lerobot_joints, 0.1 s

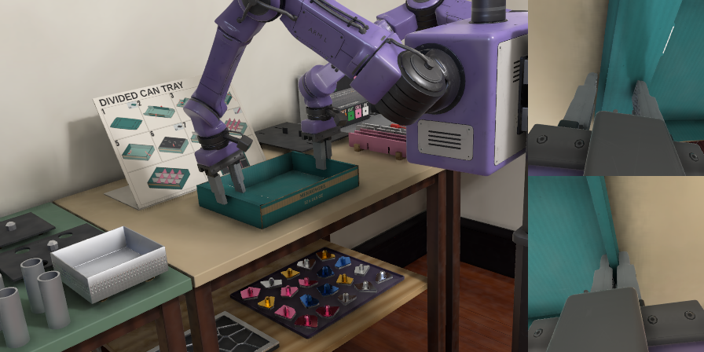R joints 109 12 56 89 -48 -74 90, 497 -26 841, 0 -1 -100, -6 -100 1, 9. L joints 136 19 3 96 5 -48 4, 518 279 857, -2 -19 -98, -7 -98 19, 46. Torso joints 706. Base. Camera -491 1124 1335, 69 -65 -32, -71 -70 -9
{"right_j1.pos": 108.5, "right_j2.pos": 12.4, "right_j3.pos": 55.7, "right_j4.pos": 88.8, "right_j5.pos": -48.2, "right_j6.pos": -74.0, "right_j7.pos": 89.8, "right_grip.pos": 9, "left_j1.pos": 135.6, "left_j2.pos": 18.7, "left_j3.pos": 2.9, "left_j4.pos": 96.4, "left_j5.pos": 5.4, "left_j6.pos": -48.3, "left_j7.pos": 3.6, "left_grip.pos": 48, "t1.pos": 706.4, "forward.pos": 0.0, "left.pos": 0.0, "turn_left.pos": 0.0}

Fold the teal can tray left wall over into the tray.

{"right_j1.pos": 108.3, "right_j2.pos": 12.2, "right_j3.pos": 55.7, "right_j4.pos": 88.4, "right_j5.pos": -48.2, "right_j6.pos": -73.9, "right_j7.pos": 89.8, "right_grip.pos": 0, "left_j1.pos": 134.7, "left_j2.pos": 24.8, "left_j3.pos": 8.0, "left_j4.pos": 96.4, "left_j5.pos": -6.9, "left_j6.pos": -49.1, "left_j7.pos": 12.5, "left_grip.pos": 41, "t1.pos": 705.6, "forward.pos": 0.0, "left.pos": 0.0, "turn_left.pos": 0.0}
